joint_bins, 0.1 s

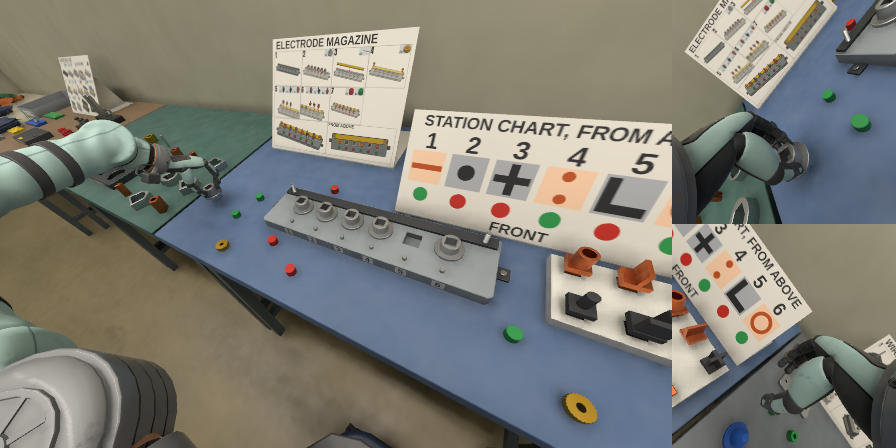R joints 107 99 -75 112 110 -71 49, 564 -319 137, 0 0 -100, 98 21 0, 42, tips 13 12 104, 18 66 105, 3 66 106. L joints 108 122 -106 86 140 -51 -19, 470 615 51, 1 1 -100, -100 9 -1, 23, tips 13 -22 104, 18 -57 105, 3 -58 105. Torso joints 111. Base. Head 30 32. Camera 235 47 388, 53 43 -73, 48 -86 -16

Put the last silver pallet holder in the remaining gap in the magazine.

128 128 128 128 128 128 128 131 128 128 128 128 128 128 128 128 128 128 131 135 144 123 129 129 26 128 128 128 128 128 128 128 128 128 128 128 128 128 128 128
